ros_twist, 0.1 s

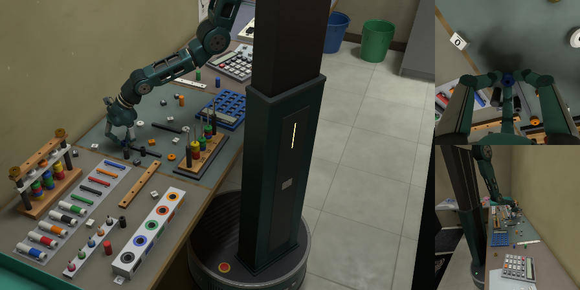R 229 393 30, 3 3 -100, -42 -91 -4, 22, tips 0 -19 151, 17 10 151, -16 10 151. Base. Camera -925 877 1008, 61 -47 -63, -61 -80 0

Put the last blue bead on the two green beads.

twist: {linear: {x: -0.087, y: -0.072, z: 0.185}, angular: {x: 0.01, y: 0.00, z: -0.09}}
gripper: {position: 0.007}
thumb: {thumb_x: 0.000, thumb_y: 0.000, thumb_z: 0.000}
index: {index_x: 0.000, index_y: 0.000, index_z: 0.000}
middle: {middle_x: 0.000, middle_y: 0.000, middle_z: 0.000}
cmd_vel: {linear: {x: 0.000, y: 0.000}, angular: {z: 0.00}}
